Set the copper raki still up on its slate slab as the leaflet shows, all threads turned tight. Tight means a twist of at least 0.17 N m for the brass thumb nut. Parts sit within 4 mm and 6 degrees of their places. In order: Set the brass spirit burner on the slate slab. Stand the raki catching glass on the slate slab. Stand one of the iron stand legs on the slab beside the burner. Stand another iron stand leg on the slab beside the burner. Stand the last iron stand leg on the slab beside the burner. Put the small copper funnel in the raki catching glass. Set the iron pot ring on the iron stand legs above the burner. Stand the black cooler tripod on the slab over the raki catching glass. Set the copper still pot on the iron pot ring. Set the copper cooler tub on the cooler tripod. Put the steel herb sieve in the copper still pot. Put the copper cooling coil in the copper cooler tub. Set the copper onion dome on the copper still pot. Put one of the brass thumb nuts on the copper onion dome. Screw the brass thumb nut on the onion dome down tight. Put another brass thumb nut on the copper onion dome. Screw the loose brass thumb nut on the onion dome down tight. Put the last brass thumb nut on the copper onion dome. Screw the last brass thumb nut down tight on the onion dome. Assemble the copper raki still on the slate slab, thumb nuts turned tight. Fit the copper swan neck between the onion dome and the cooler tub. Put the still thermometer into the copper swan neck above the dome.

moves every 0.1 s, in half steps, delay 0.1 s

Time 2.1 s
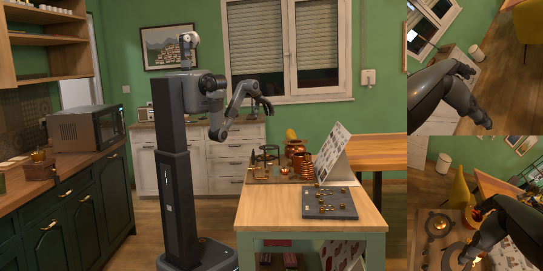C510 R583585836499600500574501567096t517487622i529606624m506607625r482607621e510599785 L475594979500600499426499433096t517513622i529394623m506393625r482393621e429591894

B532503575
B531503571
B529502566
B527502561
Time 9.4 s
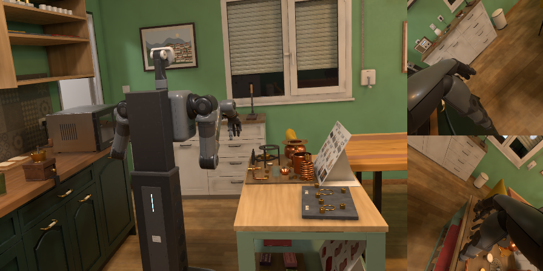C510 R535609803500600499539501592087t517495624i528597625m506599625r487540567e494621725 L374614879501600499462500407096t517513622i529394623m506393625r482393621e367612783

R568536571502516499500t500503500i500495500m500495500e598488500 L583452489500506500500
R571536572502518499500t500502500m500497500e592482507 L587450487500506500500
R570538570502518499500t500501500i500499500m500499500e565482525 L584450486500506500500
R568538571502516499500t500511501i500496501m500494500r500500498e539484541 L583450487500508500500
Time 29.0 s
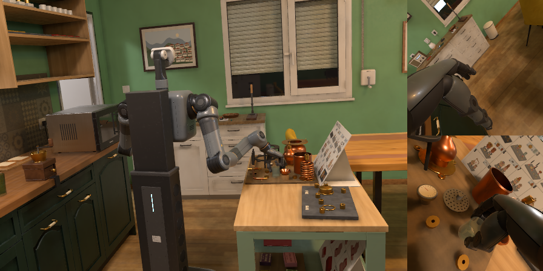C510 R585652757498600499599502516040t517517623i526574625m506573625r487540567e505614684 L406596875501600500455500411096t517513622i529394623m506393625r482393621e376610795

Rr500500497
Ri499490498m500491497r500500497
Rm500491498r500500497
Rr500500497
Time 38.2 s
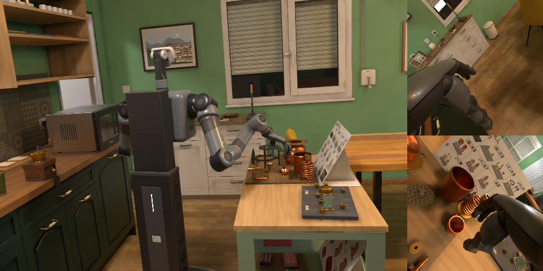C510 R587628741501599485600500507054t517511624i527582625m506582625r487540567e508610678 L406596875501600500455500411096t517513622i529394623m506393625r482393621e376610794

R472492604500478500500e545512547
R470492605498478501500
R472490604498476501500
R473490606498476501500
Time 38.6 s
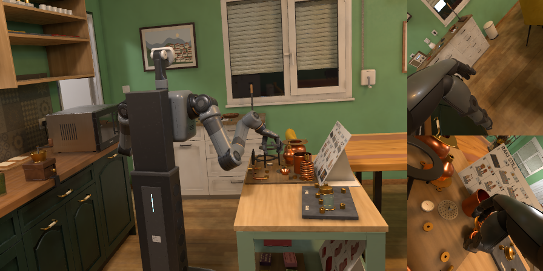C510 R582626763504599483597500524054t517511624i527582625m506582625r487540567e518612689 L406596875501600500455500411096t517513622i529394623m506393625r482393621e376610795

R472492604498478501500
R472490604499478498500
R472490604499478498500
R472490604500476500500
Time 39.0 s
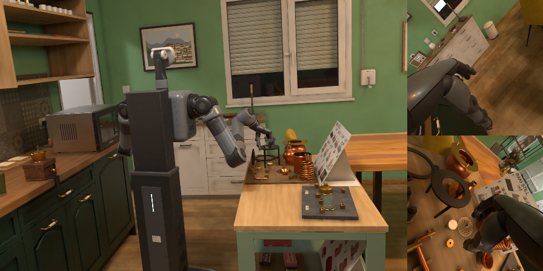C510 R576624786507598482592500540054t517511624i527582625m506582625r487540567e527614704 L406596875501600500455500411096t517513622i529394623m506393625r482393621e376610795

R473490606498476501500
R471492607498478501500
R470494605499478498500e520484573
R471498602499476498500
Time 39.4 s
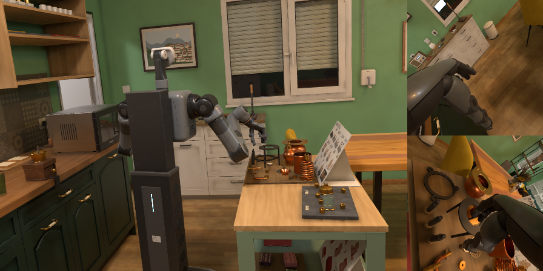C510 R570622809510598482584501555054t517511624i527582625m506582625r487540567e532612721 L406596875501600500455500411096t517513622i529394623m506393625r482393621e376610795

R473510600500472500500
R474528592500472500500
R483558559499476498500
R494584524499480498500
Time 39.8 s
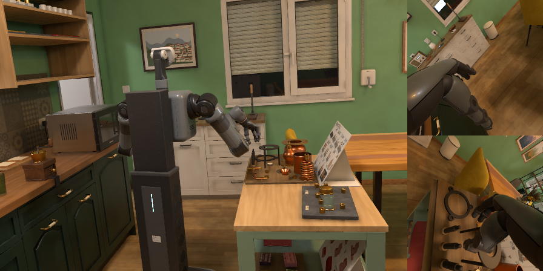C510 R565624827514597482573502568054t517511624i527582625m506582625r487540567e534609735 L406596875501600500455500411096t517513622i529394623m506393625r482393621e376610794

R499582503500488500500
R501564496
R501536496
hold
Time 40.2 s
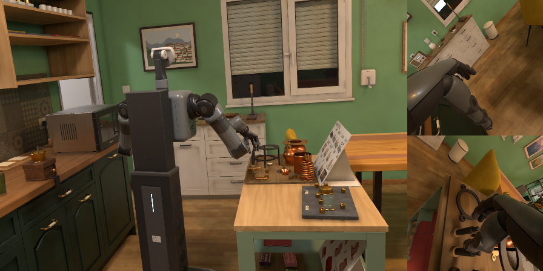C510 R564641830516597483566502575054t517511624i527582625m506582625r487540567e532610732 L406596874501600500455500411096t517513622i529394623m506393625r482393621e376610794

hold
hold
hold
R500514500t500505500i500495500m500495500
R500528500
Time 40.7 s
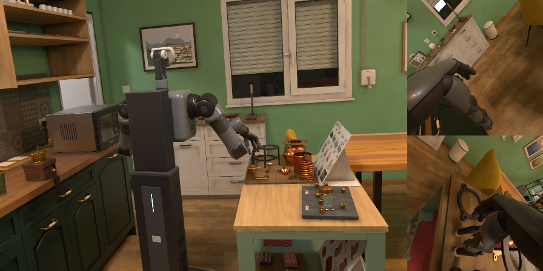C510 R564642830516597483566502575054t517511624i527582625m506582625r487540567e532611731 L406596875501600500455500411096t517513622i529394623m506393625r482393621e376610795

R501534497i500495500m500495500
R501528497503498501500t500504500i500495500m500495500
R499516498t500504500i500495500m500495500
R500506500500500500500t500504500i500495500m500495500
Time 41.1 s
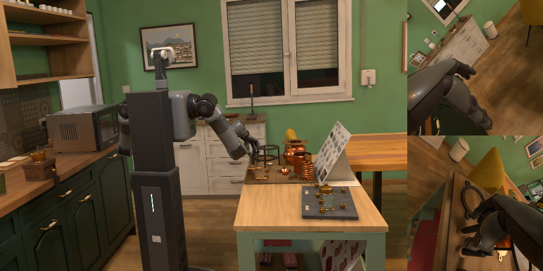C510 R564648830516597484566501575043t517516624i526576625m506576625r487540567e531612730 L406596875501600500455500411096t517513622i529394623m506393625r482393621e376610795

Rt500504500i500495500m500495500
Rt500504500i500495500m500495500
Rt500505500i500495500m500494500
Rt500505500i500495500m500494500
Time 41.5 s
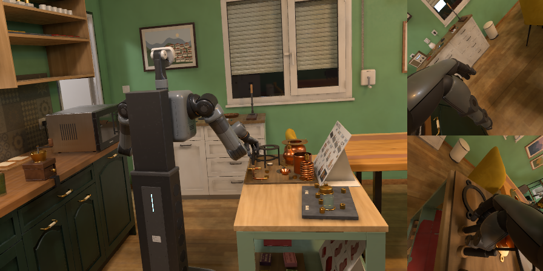C510 R564649830516597484566501575032t517521624i526570625m506570625r487540567e531612730 L406596875501600500455500411096t517513622i529394623m506393625r482393621e376610794

Rt500505500i500495500m500494500
Rt500505500i500495500m500494500
Rt500505500i500495500m500494500
Rt500505500i500495500m500494500
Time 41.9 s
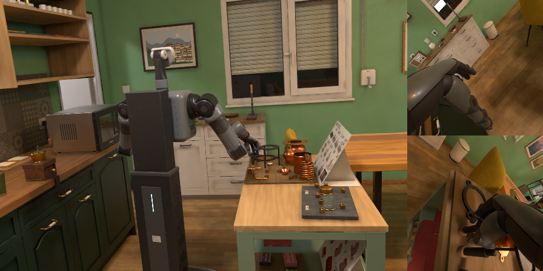C510 R564649830516597484566501575020t517527624i525564625m506563625r487540567e531612730 L406596875501600500455500411096t517513622i529394623m506393625r482393621e376610794

Rt500506500i499495500m500494500
Rt500506500i499494500m500494500
Rt500501500i499494500m500499500
Rt500504498i500498499m500497498
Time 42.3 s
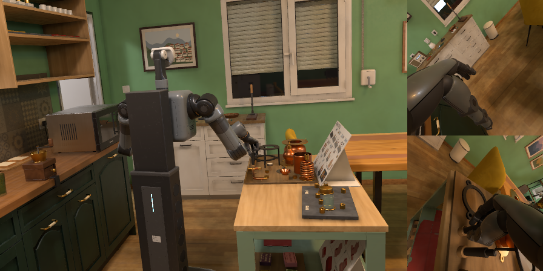C510 R564649830516597484566501575010t517531624i525559625m506557626r487540567e531612730 L406596875501600500455500411096t517513622i529394623m506393625r482393621e376610794

Rt501509497i500498498m500496497r500500499
Rt501511497i500498498m500495497r500500497
Rm500496498
Ri500496499r500500497
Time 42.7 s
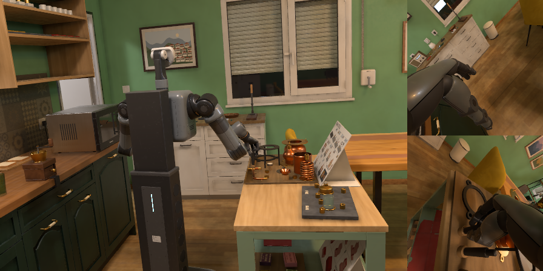C510 R564649830516597484566501575008t517532624i524558624m506556625r487540566e531612730 L406596875501600500455500411096t517513622i529394623m506393625r482393621e376610794

R500496500m500495498r500500497
R500480500r500500497
R500458500
R500440500r500500497
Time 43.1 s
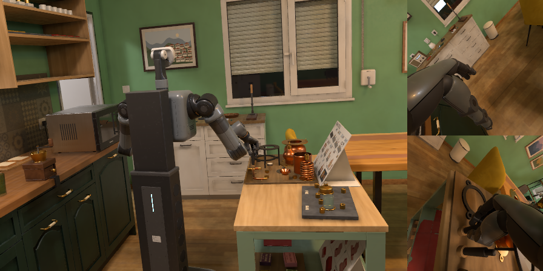C510 R564647830516597484566502575008t517533624i524558625m506557625r487541562e531612730 L406596875501600500455500411096t517513622i529394623m506393625r482393621e376610795

R500426500e517488513
R500408500t501510497i500495498m500494497r500501497e521484518
R501394497t501511497i500494498
R505394483500502500500r500501498
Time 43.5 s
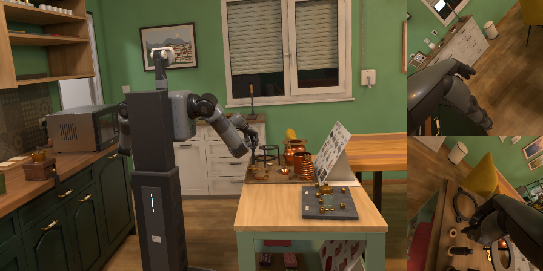C510 R565632830516597484566501575008t517533624i524558625m506557625r487541559e534609733 L406596875501600500455500411096t517513622i529394623m506393625r482393621e376610795

R510404464500506500500r500501499
R518428434500510500500r500501499
R527452411500514500500
R532476397498516501500
